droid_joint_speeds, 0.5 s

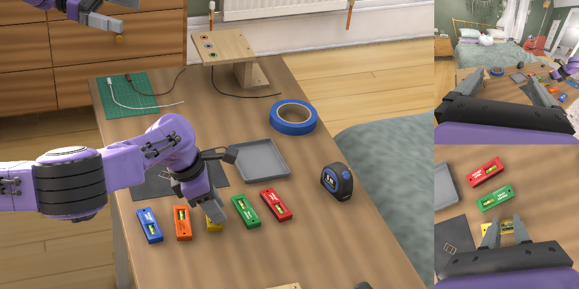R joints 114 33 51 101 60 65 63, 593 -163 33, 44 -7 -89, -15 -99 0, 29. L joints 78 107 98 137 -44 -2 132, 497 282 241, 85 -52 -10, -53 -85 -5, 94. Torso joints 637. Camera 282 -1146 1038, 23 74 -63, 96 -27 4

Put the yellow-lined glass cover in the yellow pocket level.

[0.00, 0.01, 0.00, 0.01, -0.01, -0.02, 0.01, 0.53, 0.00, 0.00, 0.00, 0.00, 0.00, 0.00, 0.00, 0.00, 0.000]
